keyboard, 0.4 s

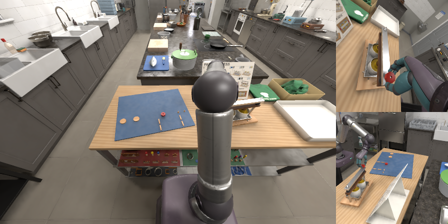R 344 471 505, 0 100 0, 96 0 -29, 29, tips 15 23 124, 24 67 125, 6 67 126, -10 43 56, -22 41 51. Base. Head 0 48. Camera 1511, 0 74 67, 100 0 0

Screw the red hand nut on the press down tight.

> d1 q39 z15 thumb 0 -8 1 index 0 9 1 middle 0 10 1 ring 0 -1 3 little 0 -1 3
